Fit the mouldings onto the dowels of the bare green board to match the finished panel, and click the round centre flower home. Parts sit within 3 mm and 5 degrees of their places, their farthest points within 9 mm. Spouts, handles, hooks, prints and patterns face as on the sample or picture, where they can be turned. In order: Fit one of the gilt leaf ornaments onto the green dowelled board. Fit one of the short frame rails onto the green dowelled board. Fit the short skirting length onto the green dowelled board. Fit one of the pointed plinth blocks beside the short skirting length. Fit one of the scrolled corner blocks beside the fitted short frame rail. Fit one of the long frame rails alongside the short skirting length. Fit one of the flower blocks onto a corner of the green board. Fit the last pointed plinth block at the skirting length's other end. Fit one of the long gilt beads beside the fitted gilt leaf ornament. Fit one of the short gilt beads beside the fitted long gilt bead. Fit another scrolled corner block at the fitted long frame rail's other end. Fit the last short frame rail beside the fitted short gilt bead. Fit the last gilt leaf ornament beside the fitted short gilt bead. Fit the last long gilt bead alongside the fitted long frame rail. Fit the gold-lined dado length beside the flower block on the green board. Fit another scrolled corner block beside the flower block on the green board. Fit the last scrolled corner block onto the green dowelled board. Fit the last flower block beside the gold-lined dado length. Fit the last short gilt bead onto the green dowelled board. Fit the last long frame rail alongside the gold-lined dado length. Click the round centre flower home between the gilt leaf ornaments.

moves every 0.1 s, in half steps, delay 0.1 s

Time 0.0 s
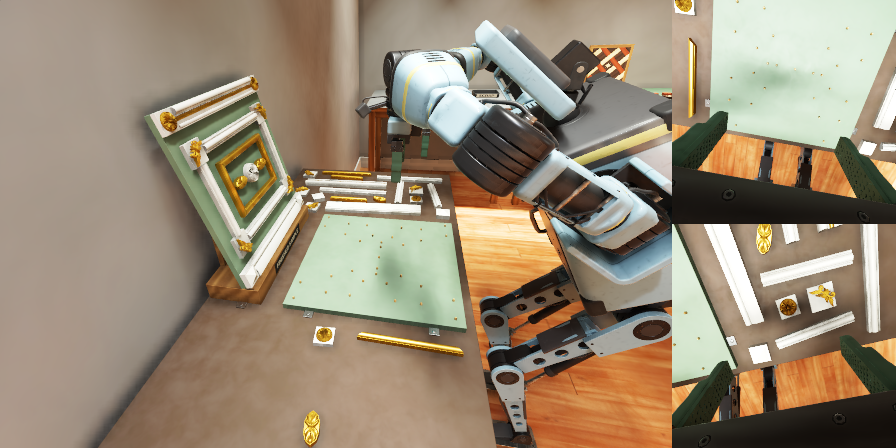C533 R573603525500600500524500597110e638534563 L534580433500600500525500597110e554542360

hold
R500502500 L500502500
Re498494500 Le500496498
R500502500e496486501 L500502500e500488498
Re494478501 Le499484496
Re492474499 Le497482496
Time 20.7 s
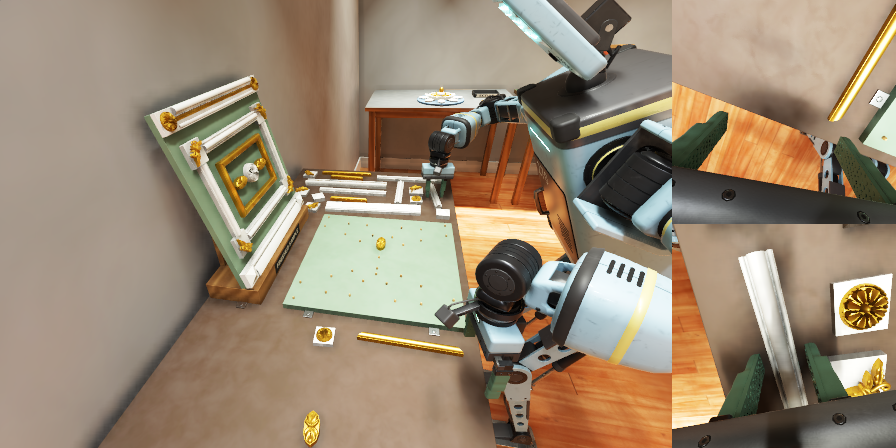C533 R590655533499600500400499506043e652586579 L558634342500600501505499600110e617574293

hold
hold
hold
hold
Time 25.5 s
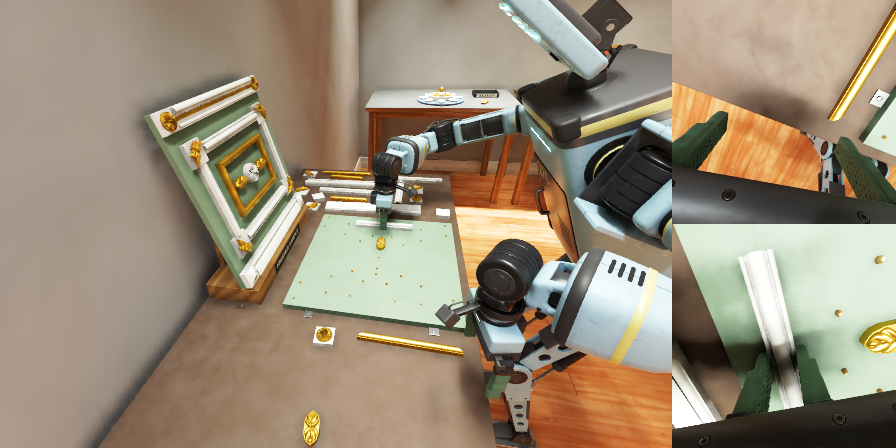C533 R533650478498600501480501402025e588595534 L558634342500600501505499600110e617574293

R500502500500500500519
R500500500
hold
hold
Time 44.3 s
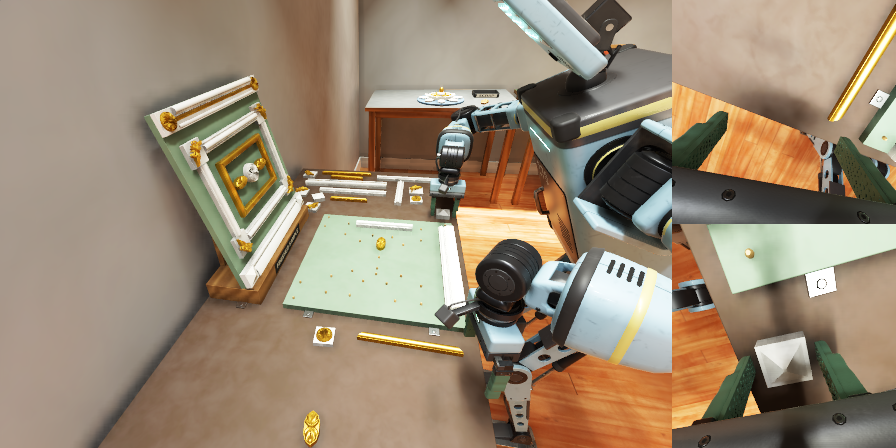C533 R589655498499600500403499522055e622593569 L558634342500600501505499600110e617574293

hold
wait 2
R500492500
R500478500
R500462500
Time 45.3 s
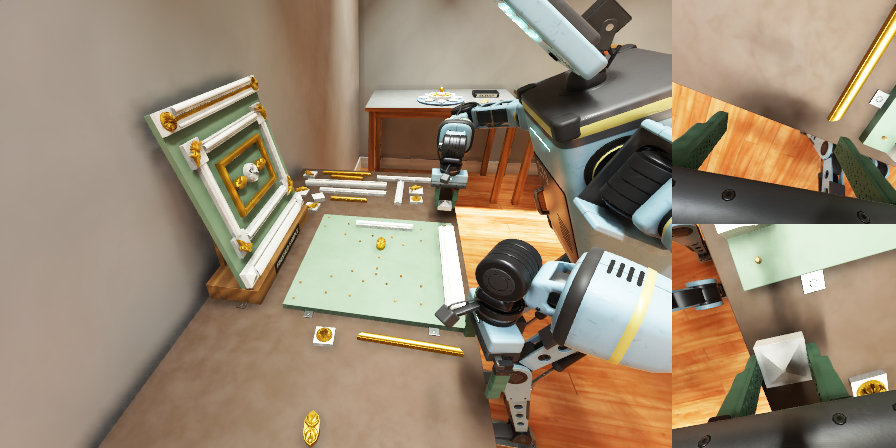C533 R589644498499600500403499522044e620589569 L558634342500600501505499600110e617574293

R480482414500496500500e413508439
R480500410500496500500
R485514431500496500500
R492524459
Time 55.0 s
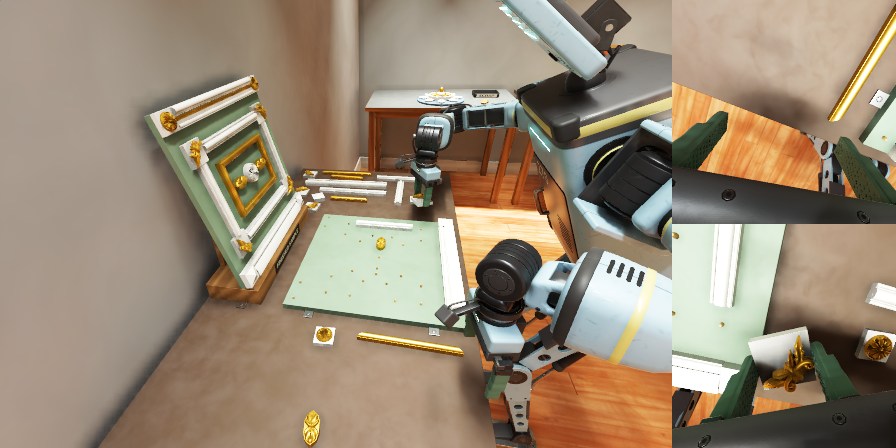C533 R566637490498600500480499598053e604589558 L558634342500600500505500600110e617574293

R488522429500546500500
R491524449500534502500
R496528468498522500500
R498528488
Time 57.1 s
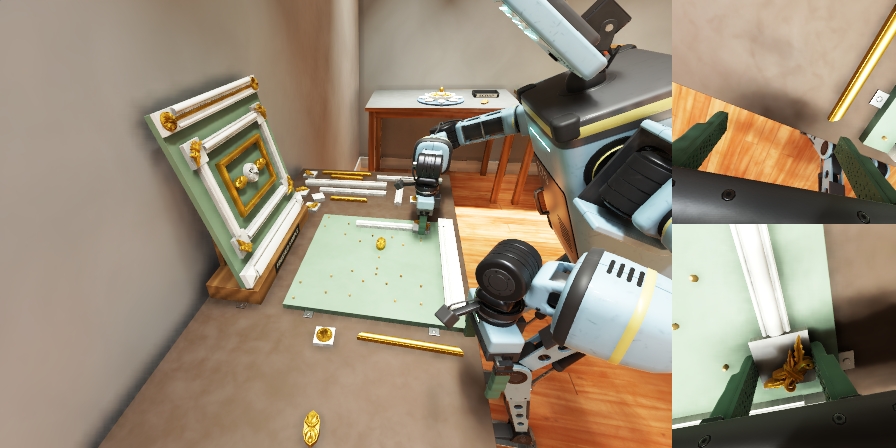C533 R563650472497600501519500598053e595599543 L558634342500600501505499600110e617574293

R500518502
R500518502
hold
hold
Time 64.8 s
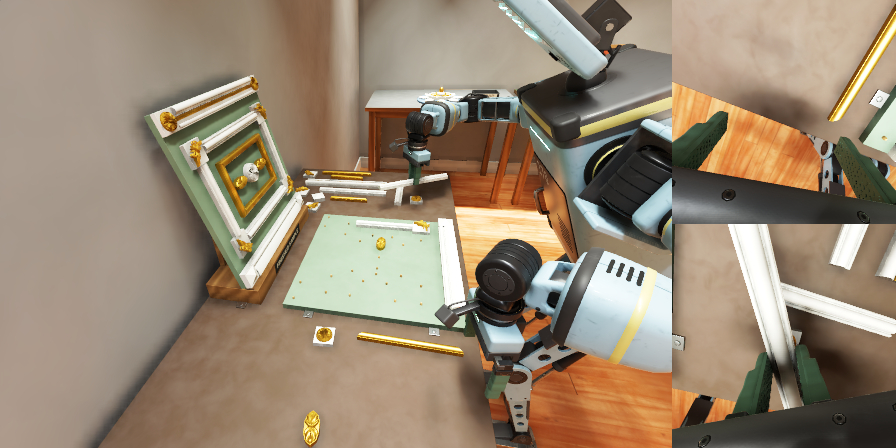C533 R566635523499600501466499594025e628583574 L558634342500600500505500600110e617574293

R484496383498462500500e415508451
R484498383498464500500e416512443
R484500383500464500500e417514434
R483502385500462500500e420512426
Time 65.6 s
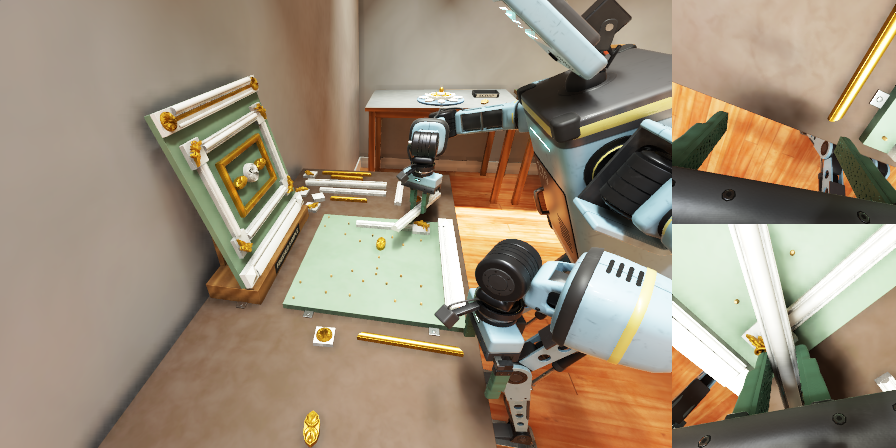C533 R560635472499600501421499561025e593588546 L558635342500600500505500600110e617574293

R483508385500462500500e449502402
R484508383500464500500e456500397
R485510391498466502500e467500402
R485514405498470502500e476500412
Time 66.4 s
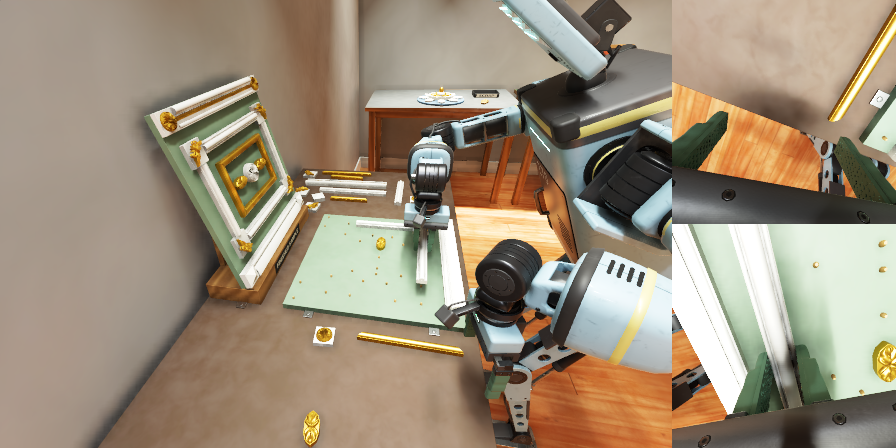C533 R554641433499600500402499521025e578589507 L558634342500600501505499600110e617574293

R500522498
R500510502
hold
hold
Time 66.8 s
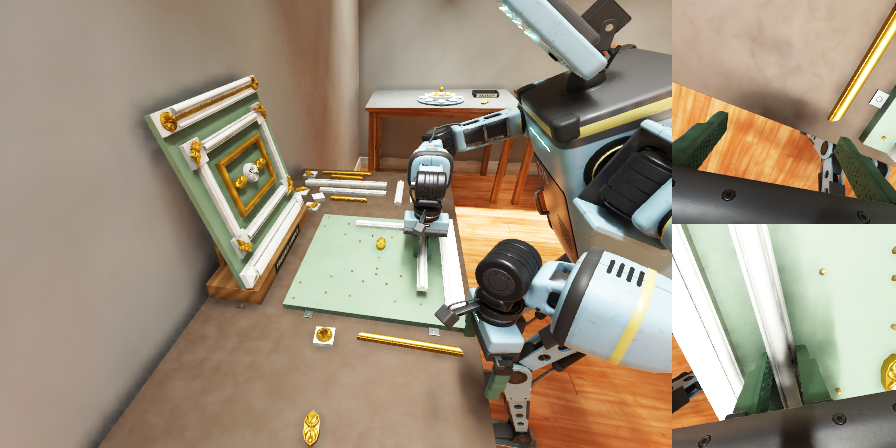C533 R554645432499600500402499520025e579591505 L558634342500600501505499600110e617574293

hold
R500502500
R500506502500498502500
R500510502
R500512502
R500512500
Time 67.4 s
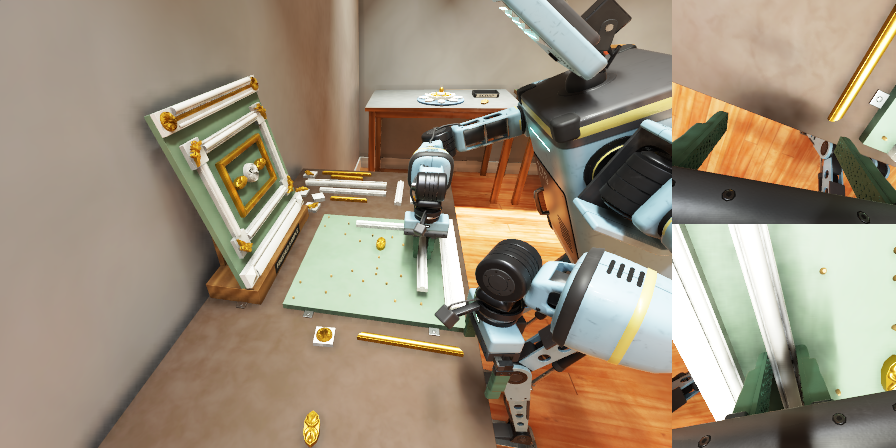C533 R554647432498600500402498519025e579592506 L558634342500600501505499600110e617574293

R500508502
R500506502
R500506502
R500508502
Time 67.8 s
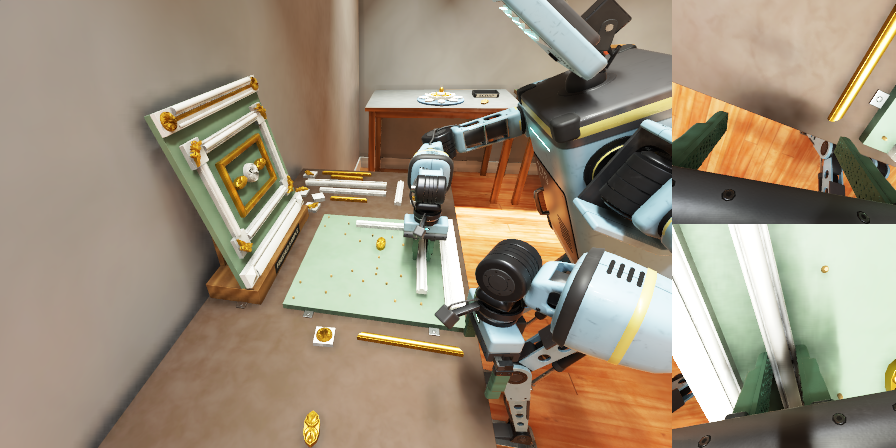C533 R554649432498600500402498519025e579593506 L558634342500600501505499600110e617574293

R500508500
R500510500
R500512500
R500514500
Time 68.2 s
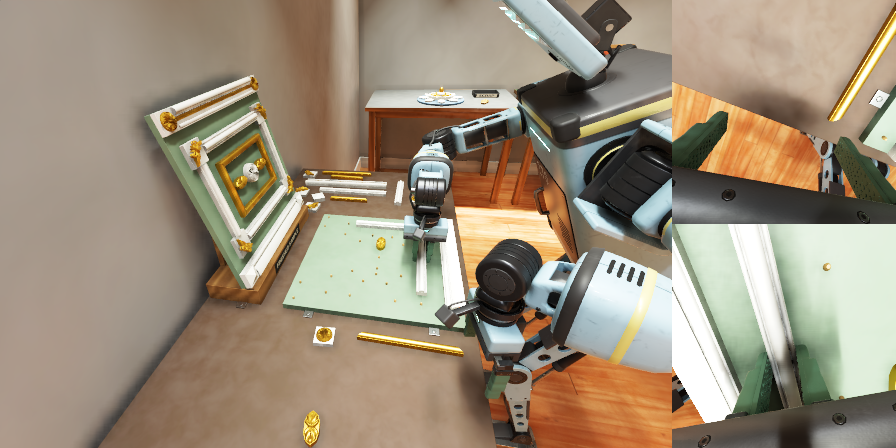C533 R554650432498600500402498519025e579594506 L558634342500600501505499600110e617574293

R500512500
R500512500
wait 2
R500506500
R500502500500500500519
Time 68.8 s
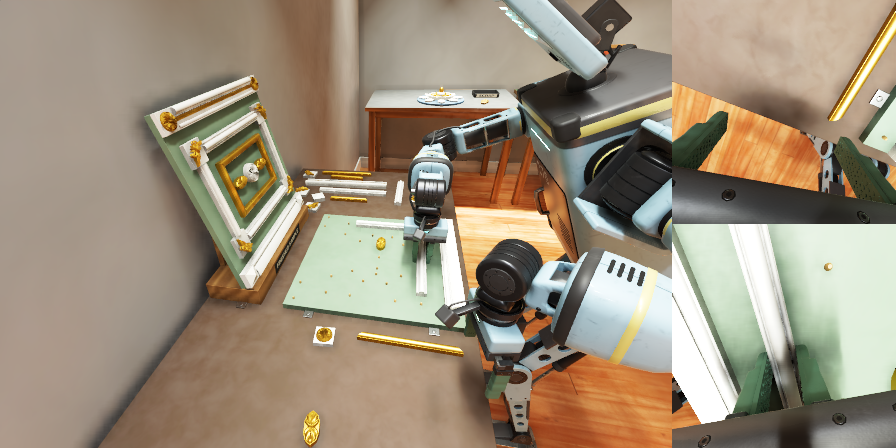C533 R554651432498600500402498519025e580594506 L558634342500600501505499600110e617574293

R500500500
hold
hold
R500498500
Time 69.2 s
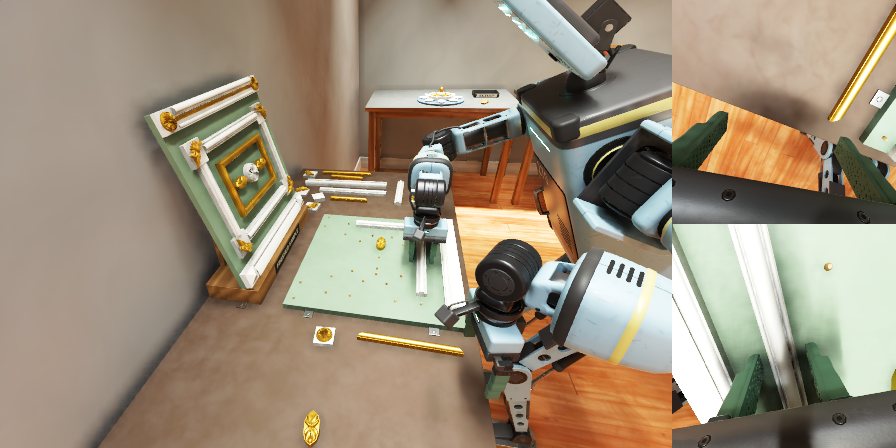C533 R554651432498600500402498519044e580594506 L558634342500600501505499600110e617574293

R500488500
R500478500 L500500502500500500460
R500466500 L498500518500500500460
R500458502 L497498537500502500460
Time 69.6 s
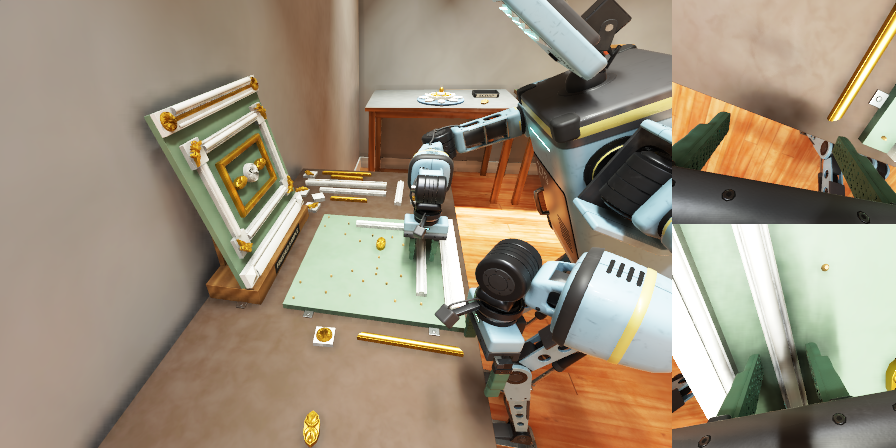C533 R554648432498600500402498519044e579593506 L558634343500600501505499600099e617574293

R506456515500506500500 L496496561500502500472
R515458534500512500500e501478538 L497496583500502500500
R526470557500520500500e508486561 L500494603500502500500
R537480578500528500500e519498580 L501494617500504500500
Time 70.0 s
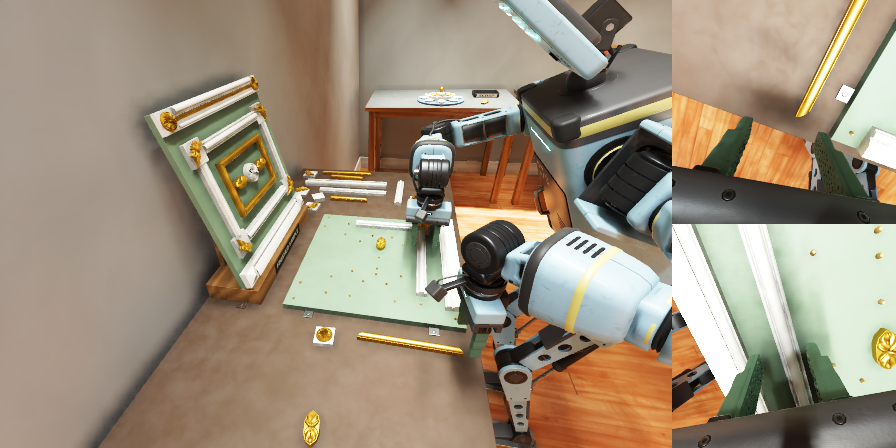C533 R557638437497600500403497525044e579589511 L557634358500600500507500600064e605570295

R545486597500534498500e531506599 L506494624
R551486610500538498500e543504607 L510494624502504500500
R554488616500542498500e553502612 L516498623
R554488616500542500500 L522498622502502500500
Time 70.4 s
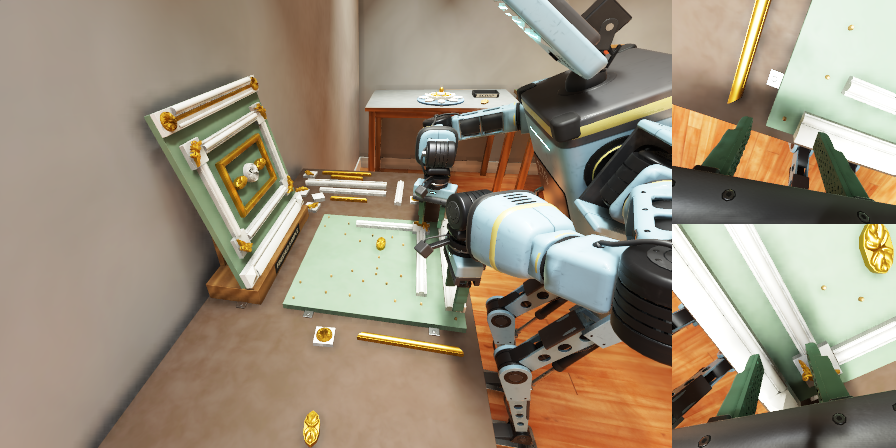C533 R566635459498600500413498550044e585589531 L559633384501600500510500600064e579561308

R554490616500542500500 L528500621500504500500e399474618
R554492616502542498500 L532500619e412478627
R554494616502540498500 L540502616502504500500e428488629
R554494616500540498500 L548504615e441498631
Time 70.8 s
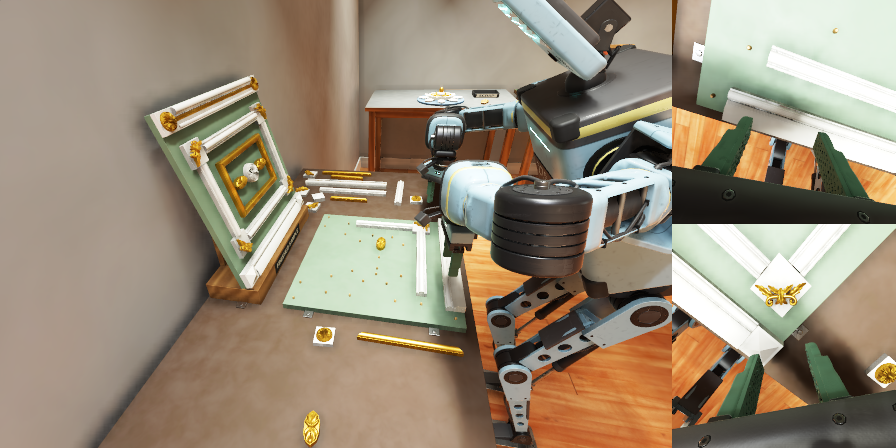C533 R578633484498600500433498574044e601588555 L566633410501600500512500599064e557556333

R556498616500542498500 L555508610502504500500e454504637
R554498614500542500500 L559506607e468506639
R554498614500540500500 L565508606500504500500e481510644
R554502616500540498500 L570512602500504500500e492516640
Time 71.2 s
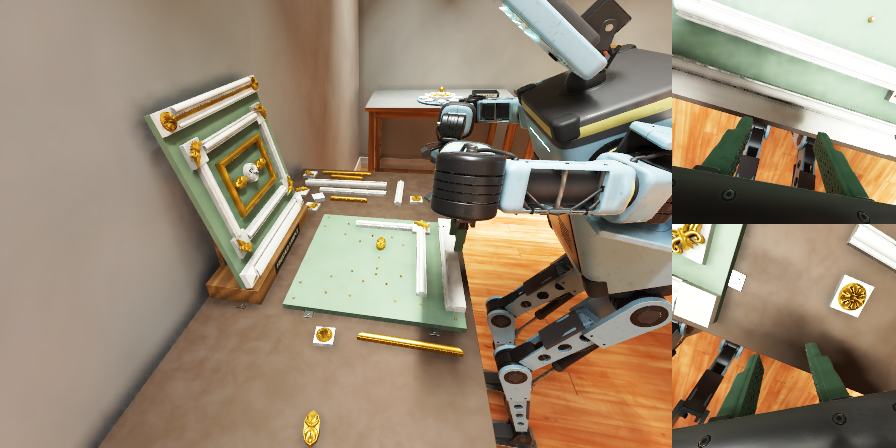C533 R588632506498600500456499590044e627584573 L576634431501600500514500599064e546556363

R554502616500540498500 L575512597502504500500e506516634
R554504616502542500500 L581514590502504500500
R554504614502542500500 L575510577
R554504614500540500500 L567510562500502500500
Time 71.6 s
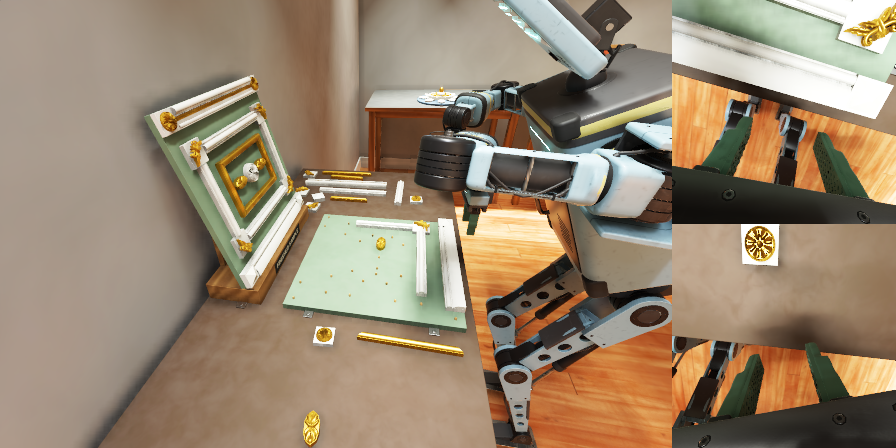C533 R601633534499600500489500599044e659574581 L594637454501600500517500599064e547560393

R546504601500536500500 L550508546500502500500
R540504586500530500500 L534504532502502500500
R529504565502522500500 L516502514
R520504544502516500500
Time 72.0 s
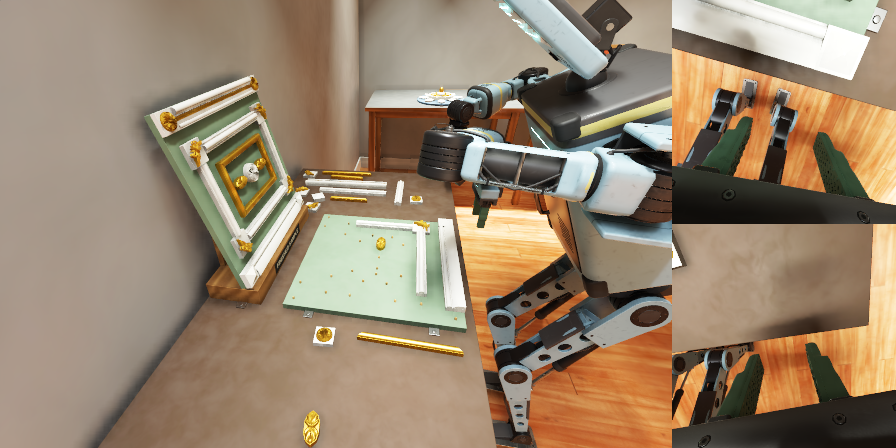C533 R610634555499600499514501599044e681563578 L604638463501600500518500598064e552563409

R509502521500508500500
R503500508
L500500500
hold
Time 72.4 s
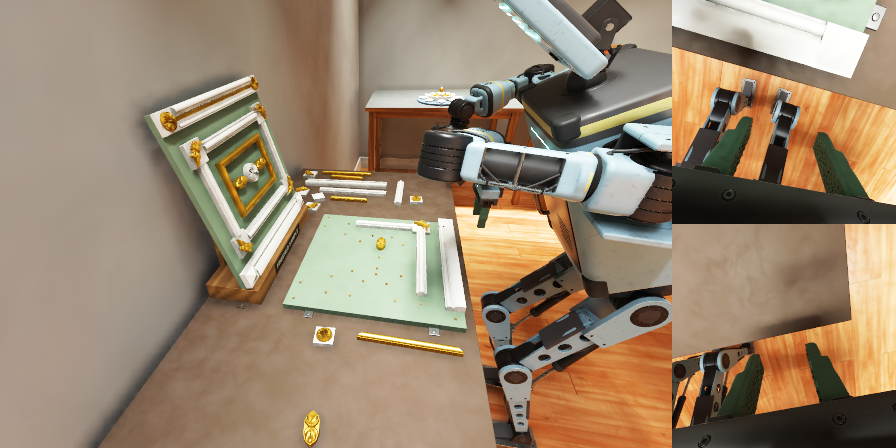C533 R612635559499600499520501598044e686560576 L604638463501600500518500598064e552563409

hold
B502497500
B506493500
B510488501
B514483502
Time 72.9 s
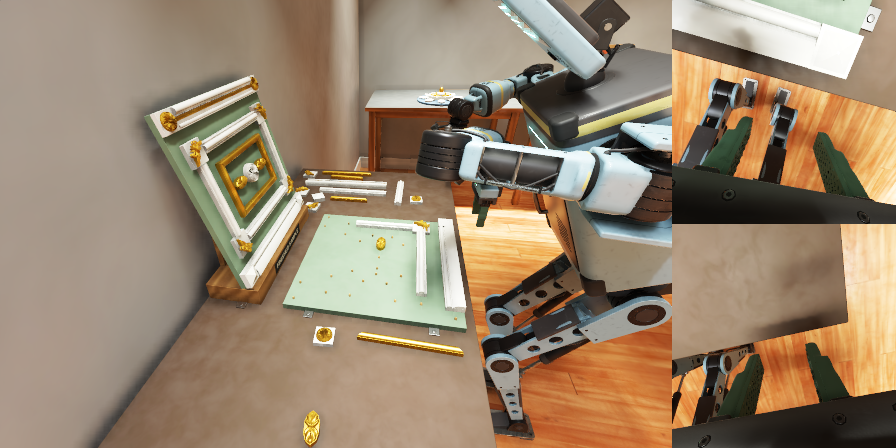C533 R611634561499600500519500598044e685560578 L603638465501600501518499598064e551563411

B517478502
B520474501
B523471502
B526468502
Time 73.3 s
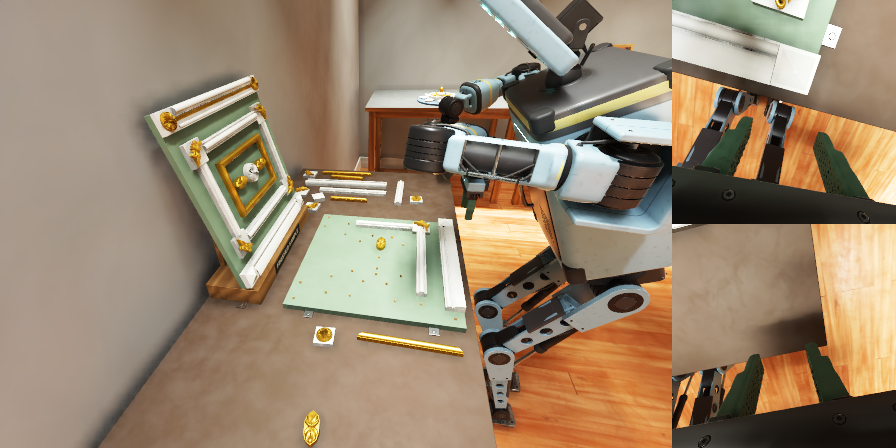C533 R605634573499600500519501598044e679560588 L598638476501600500518499598064e546563421

B528466502
B529465502
B529464503
B529463503
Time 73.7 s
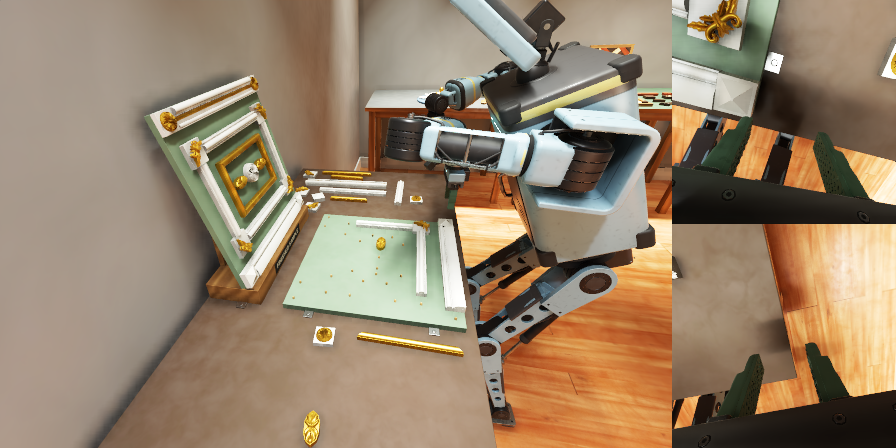C533 R595635590499600500518501598044e670560606 L589638494501600500517500599064e538563437

B529464503
B528465502
B526467502
B524470502
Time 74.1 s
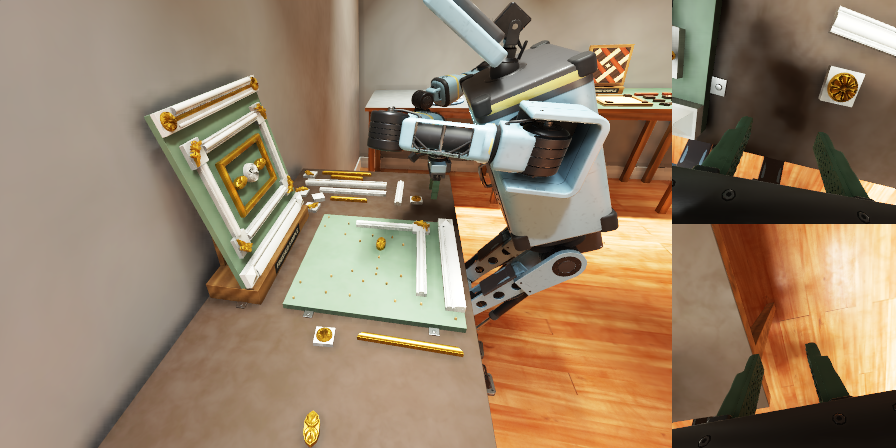C533 R586635608499600499518501598044e660560624 L580638511501600500516500599064e530563455

B522474502
B518478501
B515482501
B511486501
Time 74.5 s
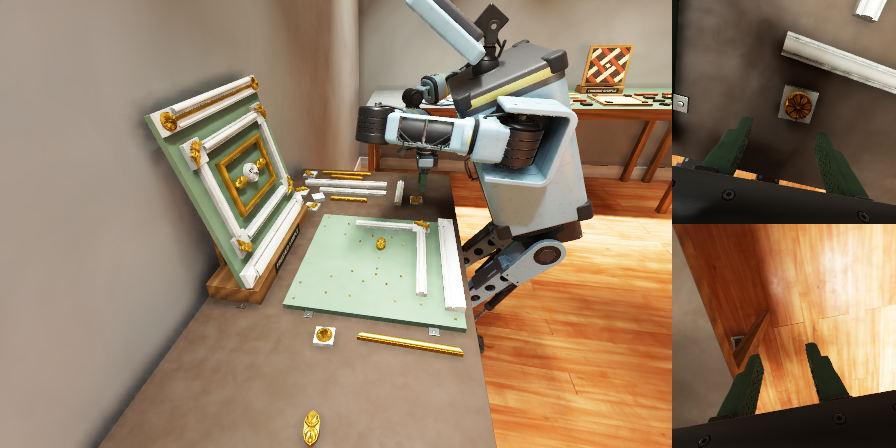C533 R579635620499600499517501599044e653560638 L574638524501600500516500599064e523563468

B507490501
hold
hold
hold
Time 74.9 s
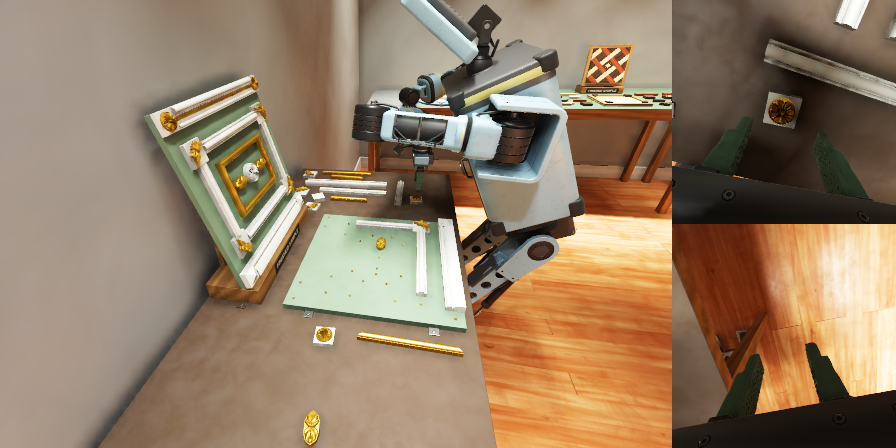C533 R577635624499600499517501599044e650560643 L572638528501600500515500599064e521563473

hold
hold
L498524502
L498546502
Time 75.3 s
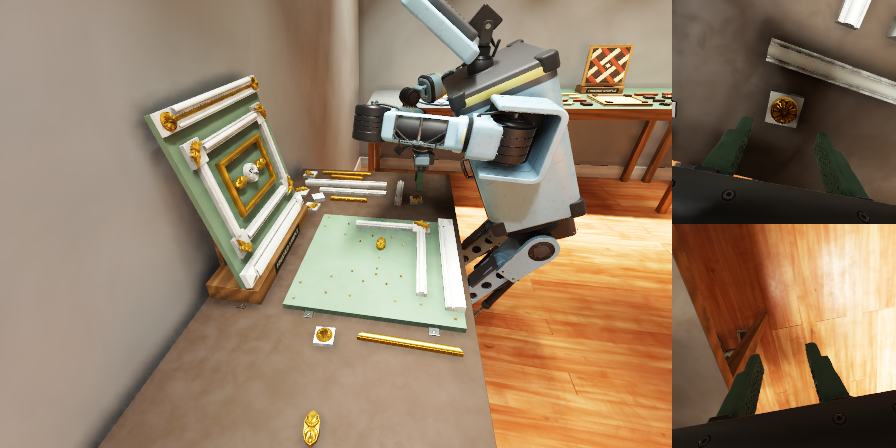C533 R577635624499600499517501599044e650560643 L572639528501600500515499599064e521563472

L500548500
L500538500
L498522500
L500508500
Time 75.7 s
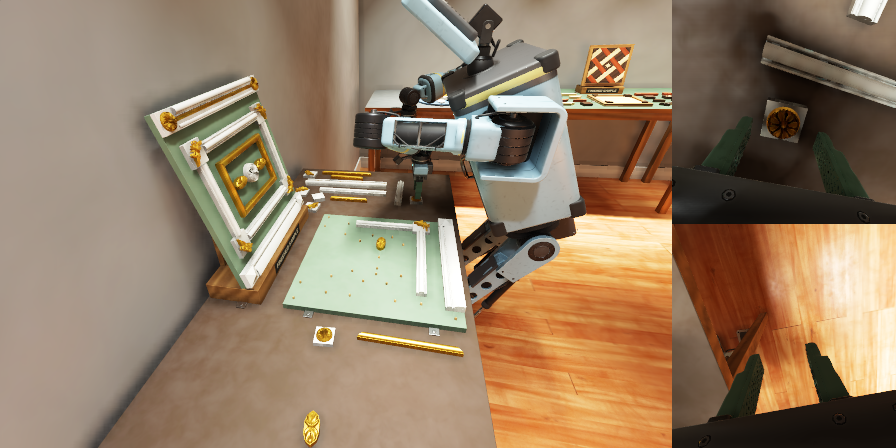C533 R577635624499600500517501599044e650560643 L572648528501600500515500599064e521569474

hold
L500500500
hold
L498504498
L498508498
L500510498
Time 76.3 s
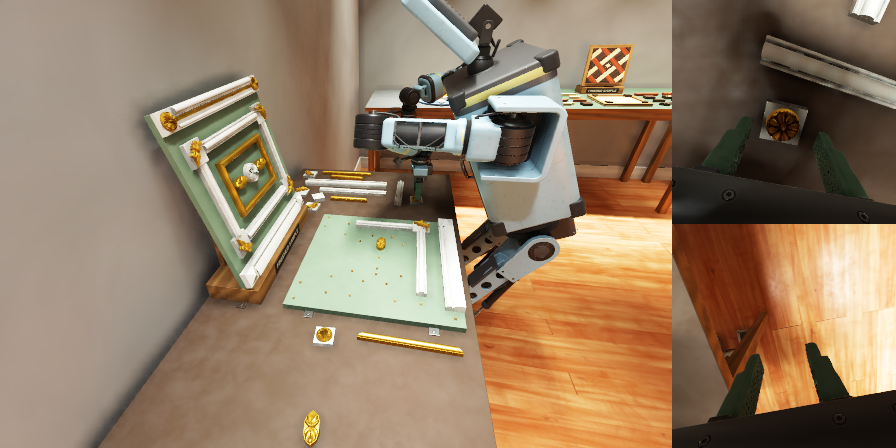C533 R577635624499600500517501599044e650560643 L572649528501600500515499599064e521569474

L500510500
L500510500
L500510500500502498500
L500510500
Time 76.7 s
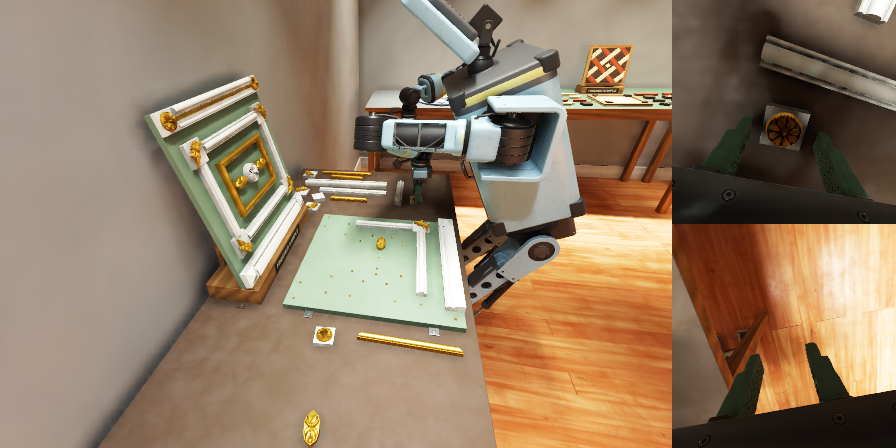C533 R577635624499600500517501599044e650560643 L572651527501600500515500599064e522571474

L500510500500500500500
L500510500
L500510500
L500510500
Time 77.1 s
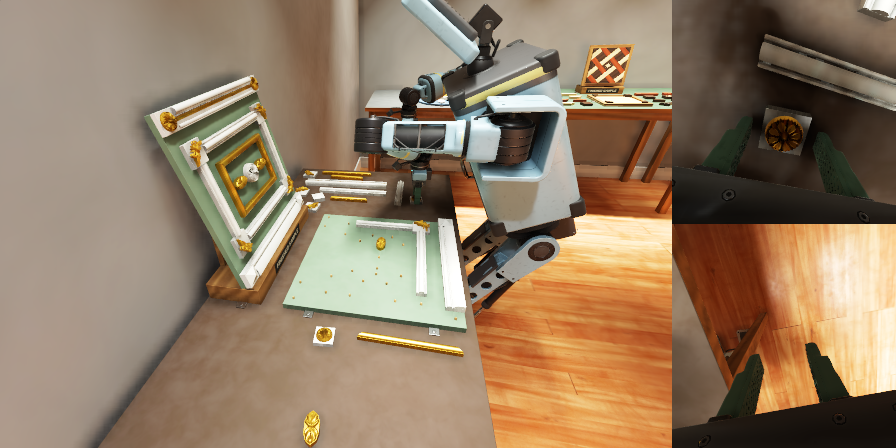C533 R577635624499600500517501599044e650560643 L572653527501600500516500599064e522572474

L500508500
L500504500
L500502500
hold
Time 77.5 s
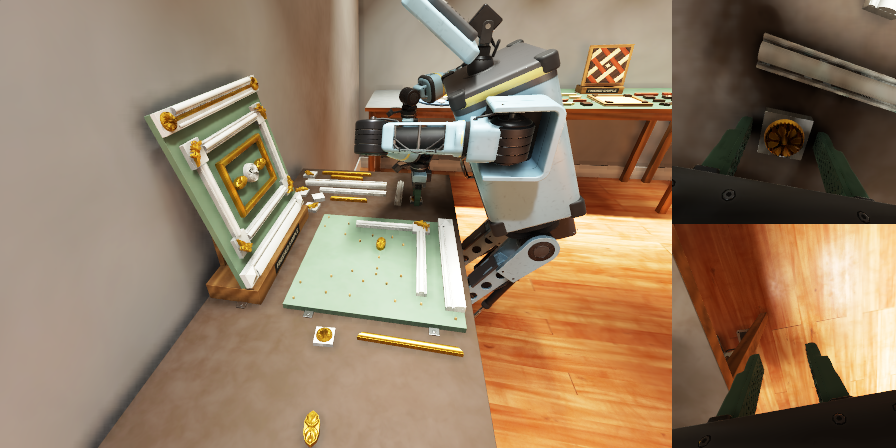C533 R577635624499600500517501599044e650560643 L572655527501600500516499599064e522573474

hold
L500500500500500500471
hold
hold
hold
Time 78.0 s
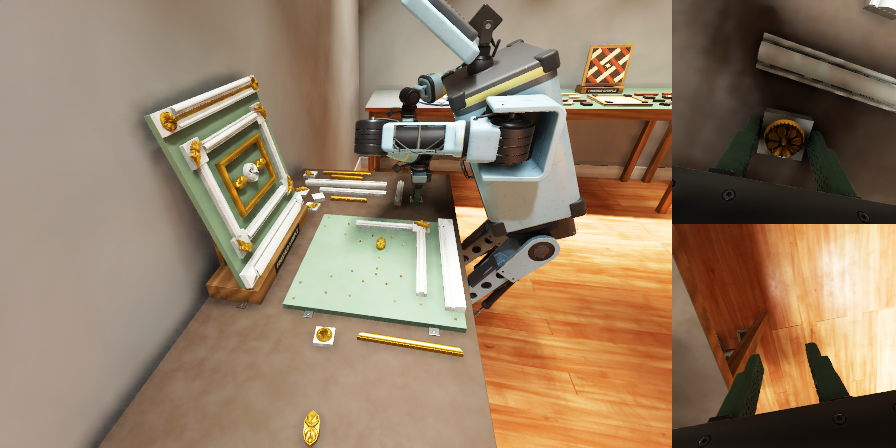C533 R577635624499600500517501599044e650560643 L572655527501600500516499599045e522573474

L500498500
L500486500
L500470502
L500456502
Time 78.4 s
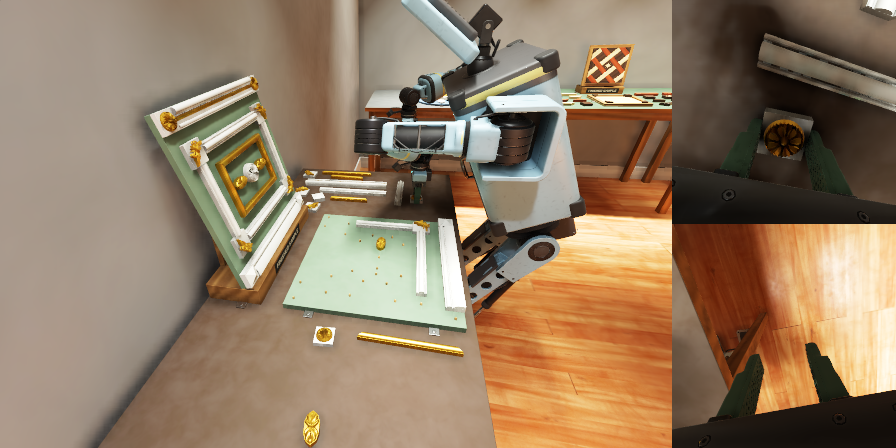C533 R577635624499600500517501599044e650560643 L572653527501600500516499599045e522573474

L498448498
L483448494500492500500
L468454490500484500500
L447464481498472500500
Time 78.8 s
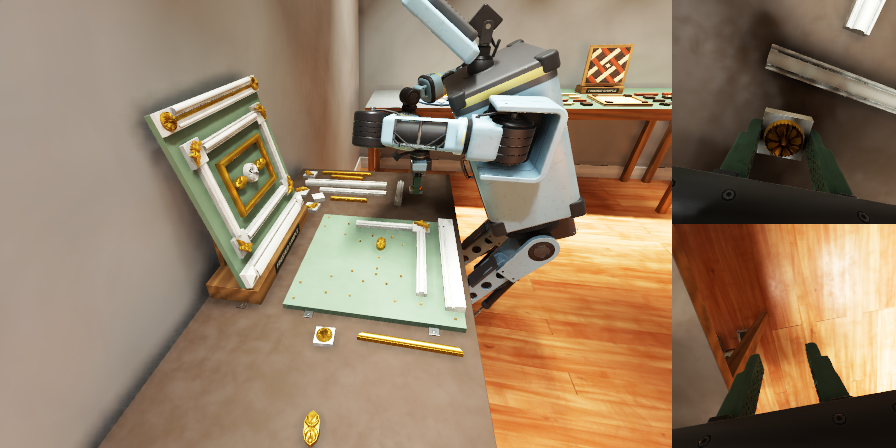C533 R577635624499600499517501599044e650560643 L569642527501600501512499599045e520567471

L428474475498462500500e482476440
L409482470500454500500e482480426
L398486465500448500500e483486416
L392492464500446500500e487492417
